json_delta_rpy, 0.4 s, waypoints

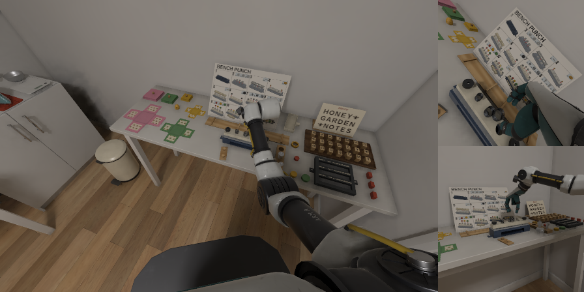R 647 -284 929, 3 -1 -100, 98 -18 3, 43, tips 15 18 124, 23 75 125, 6 75 125, -10 41 66, -22 39 59. Base. Camera 71 -16 1517, 63 -11 -77, -17 -99 0

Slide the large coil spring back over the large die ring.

{"arm": {"position": {"x": 3.2, "y": 2.9, "z": -9.4}, "rotation": {"roll": 0.1, "pitch": -0.1, "yaw": 0.5}, "thumb": {"thumb_x": 0.2, "thumb_y": -0.3, "thumb_z": -0.2}, "index": {"index_x": 0.0, "index_y": 0.3, "index_z": 0.0}, "ring": {"ring_x": 0.0, "ring_y": 0.0, "ring_z": 0.2}, "little": {"little_x": 0.2, "little_y": 0.0, "little_z": 0.0}}, "base": {"forward": -0.4, "left": -0.3, "turn_left": 0.0}}
